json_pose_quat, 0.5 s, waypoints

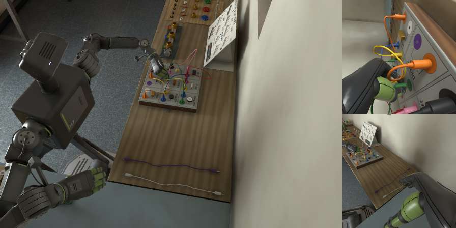R 321 -279 378, -31 38 -87, 77 64 1, 96, tips 15 -12 123, 21 106 124, 4 106 125, -13 107 122, -28 104 102. L 329 533 68, 69 19 -69, -34 94 -7, 1, tips 14 -36 124, 16 -58 126, 7 -45 63, -10 -43 56, -22 -42 51. Base. Camera 698 -531 1247, -18 56 -81, 94 33 2
{"right": {"position": [0.321, -0.279, 0.378], "rotation": [0.230, -0.410, -0.875, -0.112], "gripper": 0.096, "thumb": [0.015, -0.012, 0.123], "index": [0.021, 0.106, 0.124], "middle": [0.004, 0.106, 0.125], "ring": [-0.013, 0.107, 0.122], "little": [-0.028, 0.104, 0.102]}, "left": {"position": [0.329, 0.533, 0.068], "rotation": [0.390, -0.172, 0.904, 0.033], "gripper": 0.001, "thumb": [0.014, -0.036, 0.124], "index": [0.016, -0.058, 0.126], "middle": [0.007, -0.045, 0.063], "ring": [-0.010, -0.043, 0.056], "little": [-0.022, -0.042, 0.051]}, "base": [0.000, 0.000, 0.000]}

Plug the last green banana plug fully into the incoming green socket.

{"right": {"rotation": [0.231, -0.410, -0.875, -0.112]}, "left": {"position": [0.329, 0.535, 0.064], "rotation": [0.385, -0.155, 0.907, 0.073], "gripper": 0.000, "thumb": [0.016, -0.051, 0.120], "index": [0.018, -0.045, 0.121], "ring": [-0.011, -0.043, 0.057], "little": [-0.021, -0.042, 0.051]}}
